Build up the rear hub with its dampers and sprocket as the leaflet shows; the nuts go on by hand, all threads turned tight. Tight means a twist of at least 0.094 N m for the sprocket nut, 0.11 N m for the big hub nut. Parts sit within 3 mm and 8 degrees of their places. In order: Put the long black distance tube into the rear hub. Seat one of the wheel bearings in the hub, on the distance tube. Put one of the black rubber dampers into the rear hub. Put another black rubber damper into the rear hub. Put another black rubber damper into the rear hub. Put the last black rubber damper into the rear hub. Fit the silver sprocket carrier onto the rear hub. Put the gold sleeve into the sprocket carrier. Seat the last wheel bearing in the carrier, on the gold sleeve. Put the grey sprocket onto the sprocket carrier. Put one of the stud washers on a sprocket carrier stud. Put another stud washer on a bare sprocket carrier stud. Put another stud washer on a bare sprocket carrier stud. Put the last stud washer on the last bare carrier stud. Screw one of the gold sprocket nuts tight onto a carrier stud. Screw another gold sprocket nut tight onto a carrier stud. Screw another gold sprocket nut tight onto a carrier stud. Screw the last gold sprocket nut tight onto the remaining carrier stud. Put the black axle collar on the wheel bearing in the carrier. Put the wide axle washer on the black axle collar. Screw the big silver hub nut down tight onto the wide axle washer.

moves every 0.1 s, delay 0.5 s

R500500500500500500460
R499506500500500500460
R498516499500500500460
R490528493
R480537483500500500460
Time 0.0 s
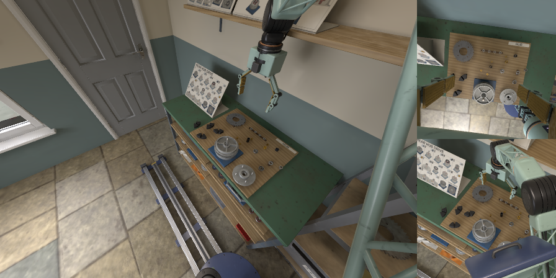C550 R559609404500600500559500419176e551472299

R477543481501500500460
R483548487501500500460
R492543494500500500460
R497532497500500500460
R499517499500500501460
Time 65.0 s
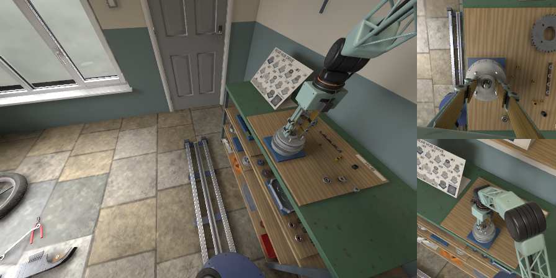C550 R606626368500600500600500508056e575465284

hold
hold
hold
hold
R500491500
R500479500
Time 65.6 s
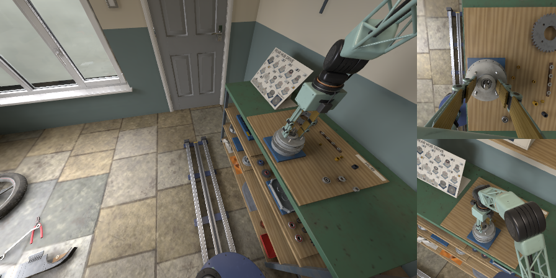C550 R606627368500600500600500508066e575466284

R500463499
R503458499500500500469
R519470494499502500500
R538492489499504500500
R551514485499506501500
R554524482500507501500
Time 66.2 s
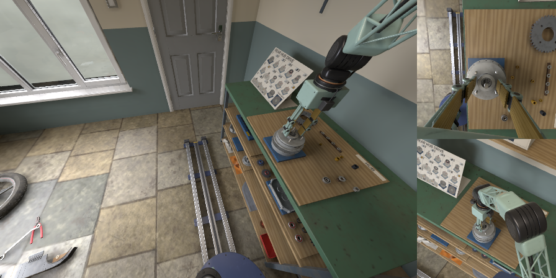C550 R606623368500600500600500508065e574464282

R555529483500507500500
R555529483500506499500
R555528483500506498500
R556529483499507498500
R555529483499507498500
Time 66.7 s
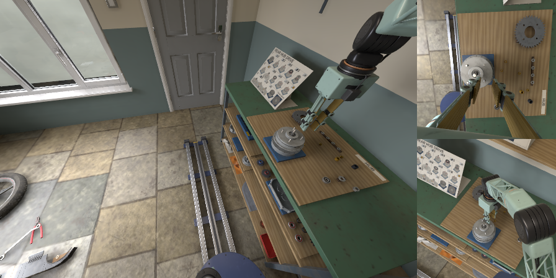C550 R619613365500600500600500503034e579461276

R553530483500506498500
R546529485500505497500
R536530488500504497500
R520527494
R507522498
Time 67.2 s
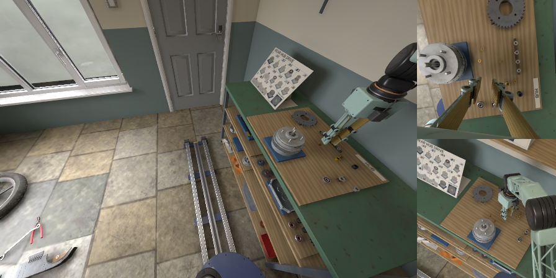C550 R649628356498600500600502491034e598470279

R500512500
R500505500
hold
hold
hold
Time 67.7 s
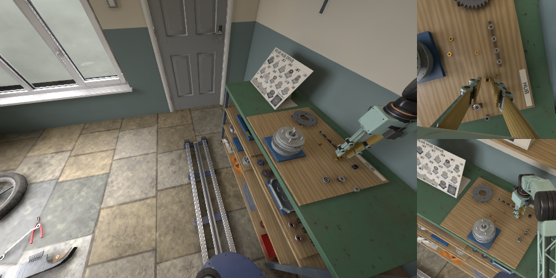C550 R670643349498600500598502483034e614480282

hold
hold
R499507500
R499513500
R500514500
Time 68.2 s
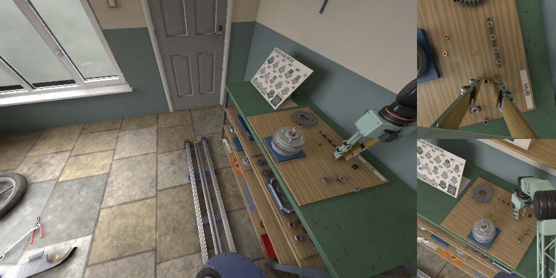C550 R670646349500600500599500483034e614481283

R500509500
R500505500
hold
hold
R500499500500501500477
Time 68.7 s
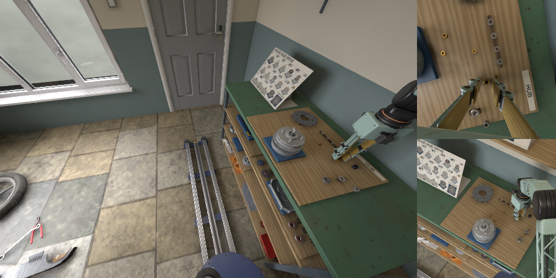C550 R670650349500600500599500483034e615482284

hold
R500500500
hold
hold
hold
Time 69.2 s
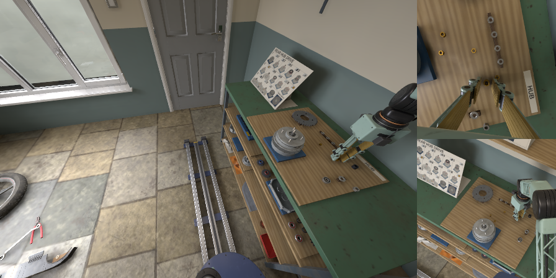C550 R670651349500600500598500483034e616483285

R500500500500500500492
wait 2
R496494501
R489486503
R476478507
R465475512
R456472514
R452469515
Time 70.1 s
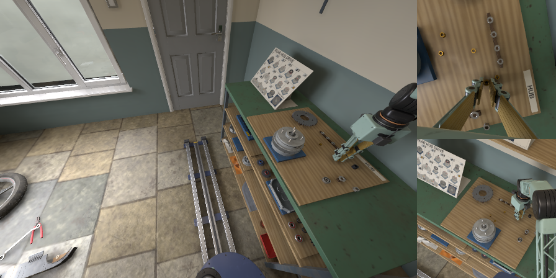C550 R670651349500600500598500482018e616483285

R450468515
R450468515
R450468516
R450468516
R450468516
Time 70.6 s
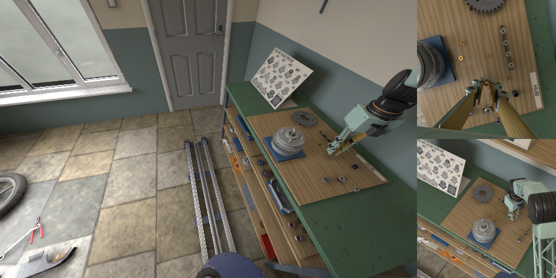C550 R656640353501600500598499482018e604475283

R451469515
R455471514
R461477512
R474491509
R486504505
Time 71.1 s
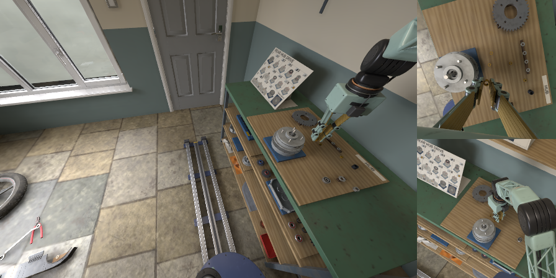C550 R629623361502600500598498482018e585465279

R495507502
hold
hold
hold
hold
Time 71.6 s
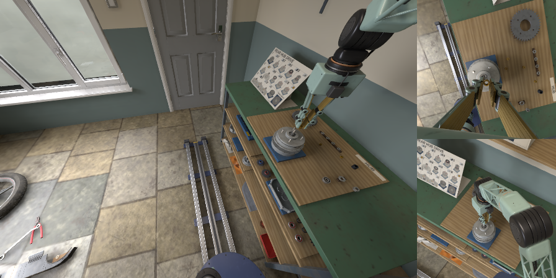C550 R607610368502600500598498482018e572460276

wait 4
R500504500
R500508500
R500510500
R500511500
R500517500
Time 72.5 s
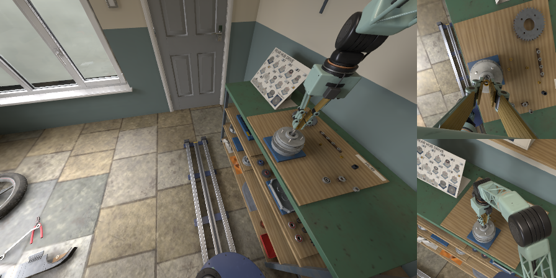C550 R606612368500600500598500482018e572461277

R500522500
R500519500
R500512500
hold
R500502500
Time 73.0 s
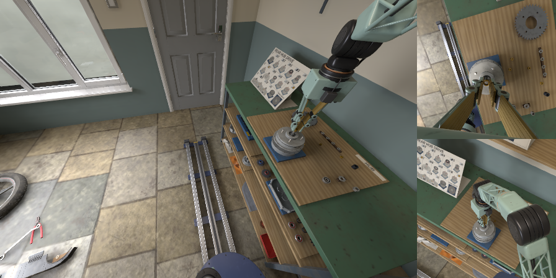C550 R606617368500600500598500482018e573462279

hold
hold
R500500500500500500511
hold
hold
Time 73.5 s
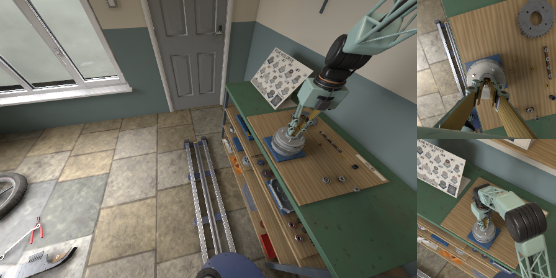C550 R606624368500600500598500482018e574465283

hold
hold
hold
R500490500
R501479499500500500518
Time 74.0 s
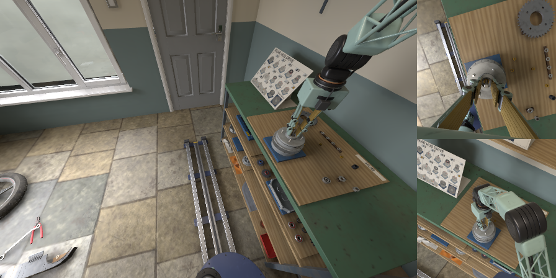C550 R606624368500600500598500482029e574465283

R504467494
R510465486
R520483472
R528508461
R532528456
R530533457
R529536458
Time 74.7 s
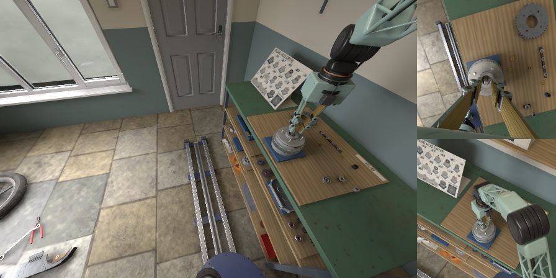C550 R607616367500600500598500482031e573461278

R530536458
R530535458
R529536459
R526533462
R523528467
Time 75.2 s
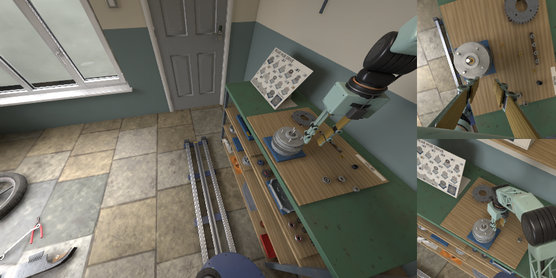C550 R620620348499600501598501482047e580458269

R516523477
R509518488
R502510495
hold
hold
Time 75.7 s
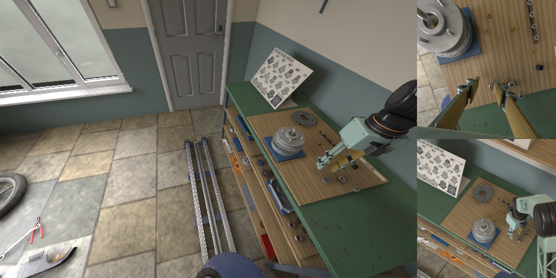C550 R636639327499600501598502482047e594462267

hold
hold
hold
hold
R501506500
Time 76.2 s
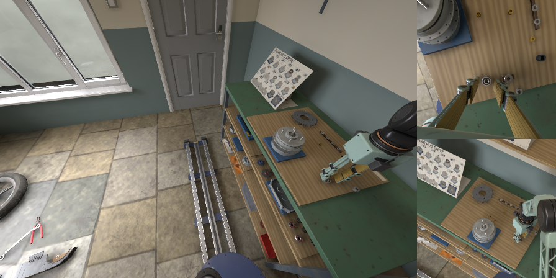C550 R640647320499600500598501482047e599464268

R501511500
R500513500
R500509500
hold
R500502500
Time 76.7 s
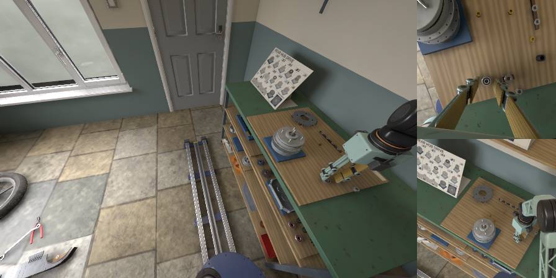C550 R640647320500600500598500482047e599464269

R499500500500500500477
hold
hold
hold
hold
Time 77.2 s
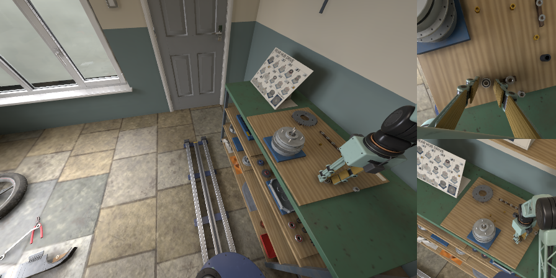C550 R641652320500600500598500482047e602467272

hold
R500500500500500500492
hold
hold
R498490502
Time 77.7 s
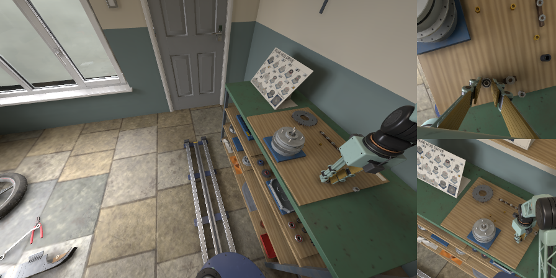C550 R640652320500600500598500482031e601467272

R495479507
R486470520
R477468534
R470465542
R469462545
R468461546
R468461546
R468461546
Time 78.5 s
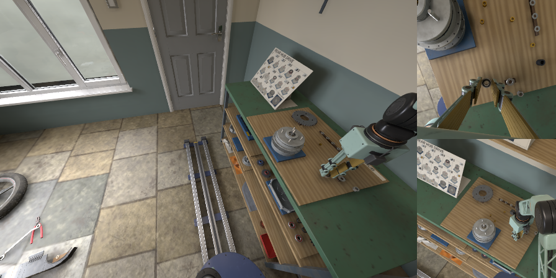C550 R636643326500600500598500482030e596463269

R468462546
R469466544
R473474539
R482494527
R492512513
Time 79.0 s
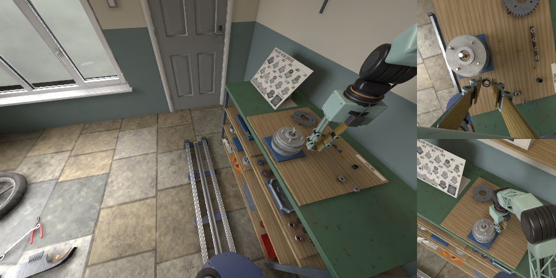C550 R620622349502600499598498482030e580459271

R498514504
hold
hold
hold
hold
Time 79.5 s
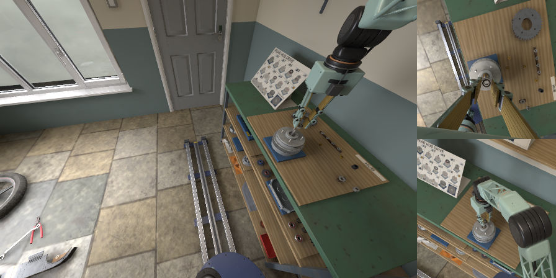C550 R606610368501600498598499482030e572460276

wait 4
R500504500
R500507500
R500509500
R500510500
R500516500
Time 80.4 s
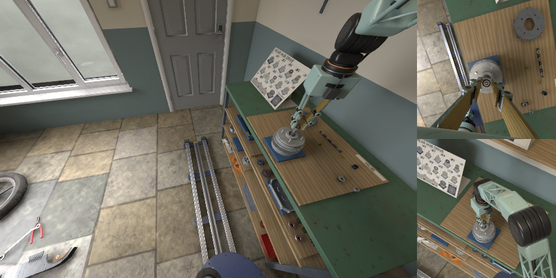C550 R606613368500600500598500482030e572461278

R500520500
R500518500
R500511500
R500506500
hold
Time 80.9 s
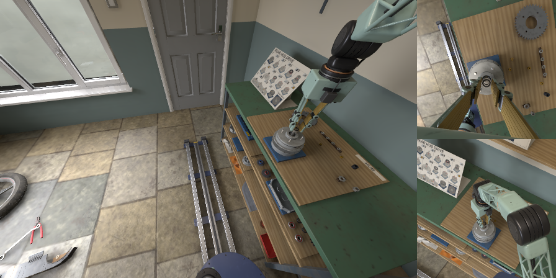C550 R606617369500600500598500482030e573462279

hold
hold
R500500500500500500511
hold
hold
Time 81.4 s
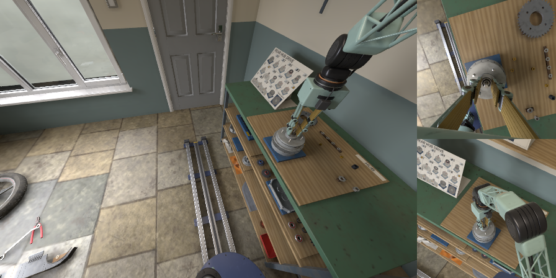C550 R606624368500600500598500482030e574465283

hold
hold
hold
R500490500500500500540
R501479501500499500540
R507471507500499500540
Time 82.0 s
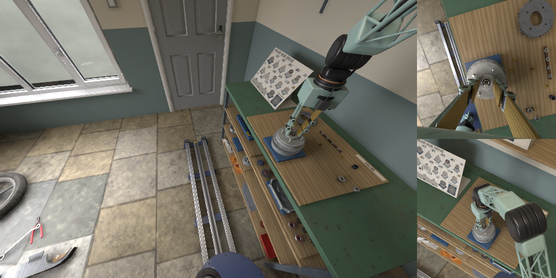C550 R606624368500600500598500482042e574465283

R516473517500498500540
R527493529500497500540
R536515538500496500540
R541530544499495500540
R541530543500495500540
R541529543502495499536
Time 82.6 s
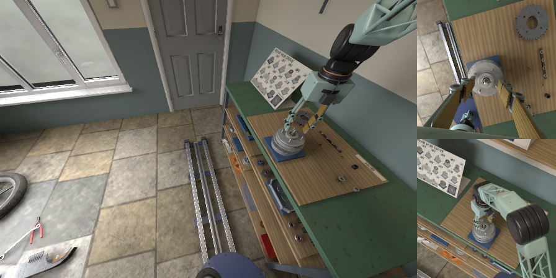C550 R607616370500600500599500483079e574463280

R541529544502495499500
R540529544502496498500
R541530543502496498500
R540530543503495498500
R540529543503495498500
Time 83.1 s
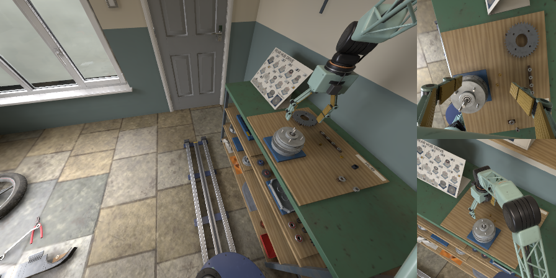C550 R625622389499600498600501490151e586478297

R537527540503496498500
R533525535503497498500
R523521524503498498500
R513518514
R505509506503499498500
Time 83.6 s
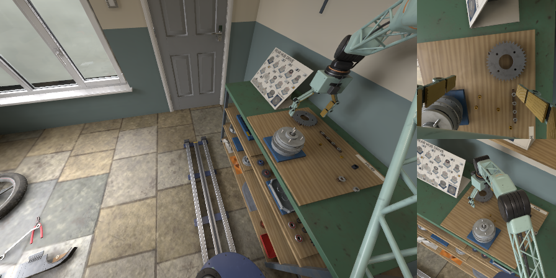C550 R646636411498600497600502499172e600504317

R502503503
hold
hold
hold
hold
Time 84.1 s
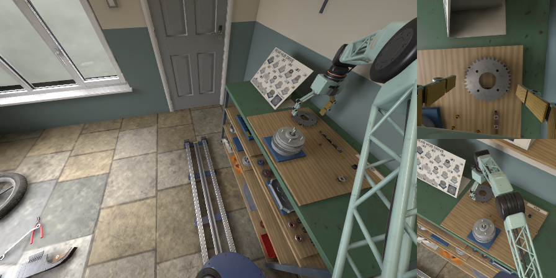C550 R660648426499600498600502504172e610528328

hold
R499508500
R499515500
R499517500
R500512500
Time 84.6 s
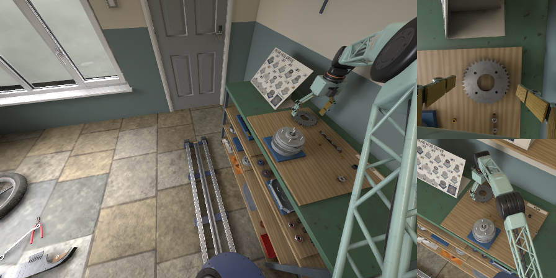C550 R661649427500600500600500505173e609527328

R500506500
hold
hold
R500500500500500500460
R500501500500500500460
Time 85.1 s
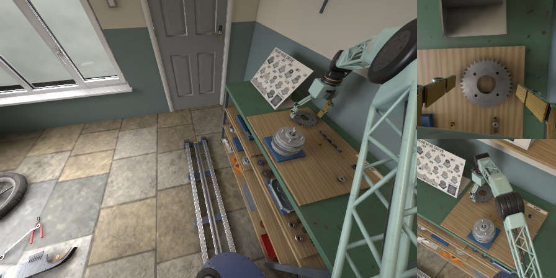C550 R660654427500600500600500505172e610529328

R500500500500500500460
R500500500500500500460
R500500500500500500460
R500500500500500500490
R500500500500500500490
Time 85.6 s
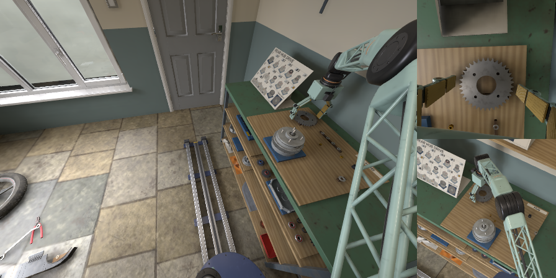C550 R660655427500600500600500505172e610529329

R500500500500500500490
hold
hold
hold
hold
hold
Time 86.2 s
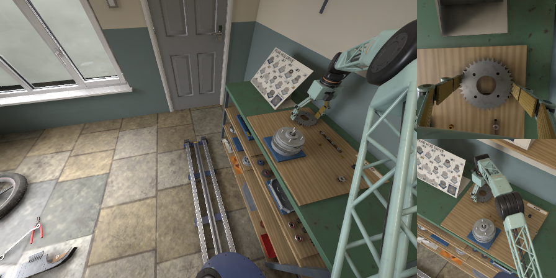C550 R660655427500600500600500505150e610529329

hold
hold
R500497500
R500494500
R500487499
R499479499
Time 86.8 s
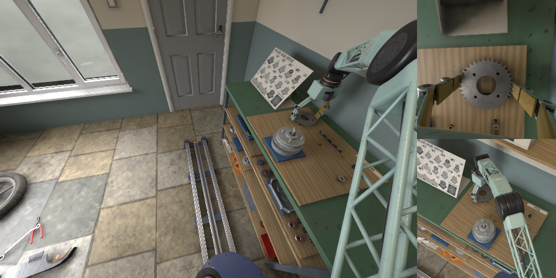C550 R660655427500600500600500505150e610529329

R495468495
R490459490
R483459482
R478466476
R473474471
R471477469
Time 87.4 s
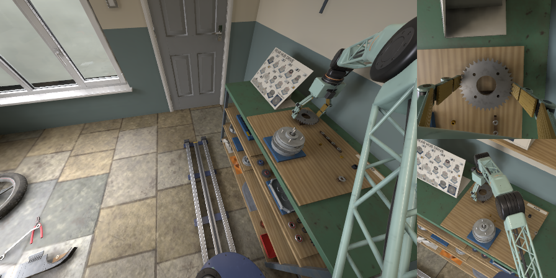C550 R660650426500600500600500505150e609527327

R471480468
R471481468
R470480468
R470481468
R470481469
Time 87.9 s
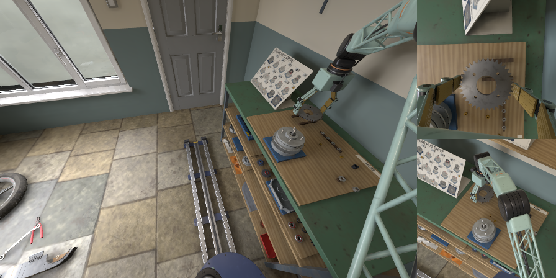C550 R649633415501600502600499505150e601505317

R471481469
R471481468
R471481468
R470481469
R470481468
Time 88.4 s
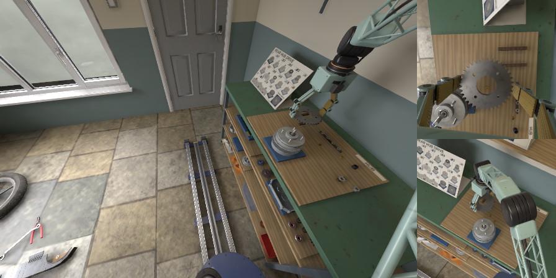C550 R633625398501600502600499505150e591485303

R470484468
R472491470
R478509477
R486526485
R494531493
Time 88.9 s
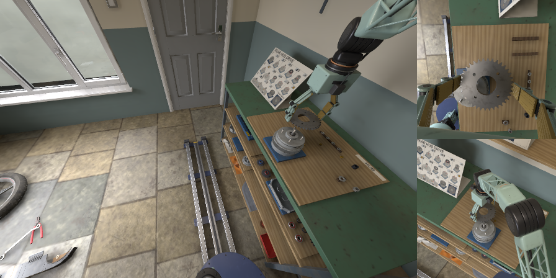C550 R618616381501600502600499505150e580470288

R498523498
R500510500
hold
hold
hold
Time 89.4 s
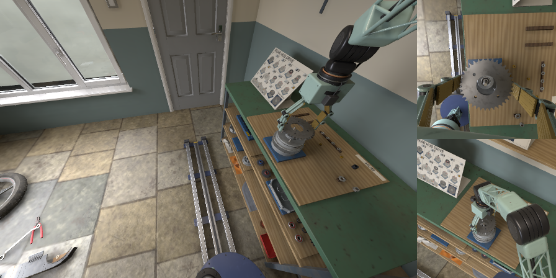C550 R606621368501600501600499505150e573462280

hold
hold
hold
hold
hold
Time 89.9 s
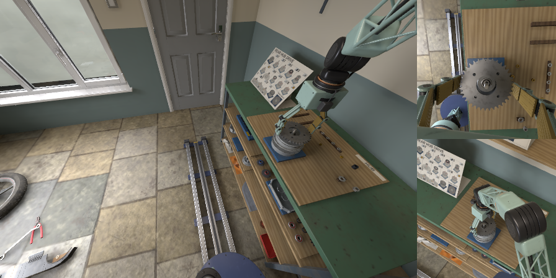C550 R606625368500600500600500505150e574465284

R500502500
R500505500
R501504500
R500500500
R500498500
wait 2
R500501500
R500504500
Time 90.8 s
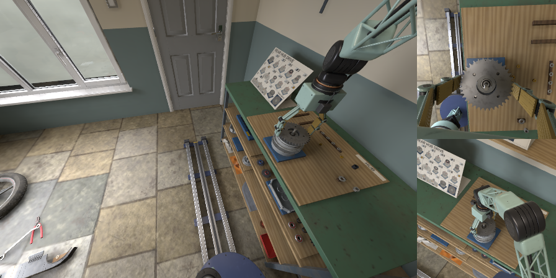C550 R606628368500600500600500505150e575466285

R500506500
R500505500
R500506500
R500505500
hold
hold
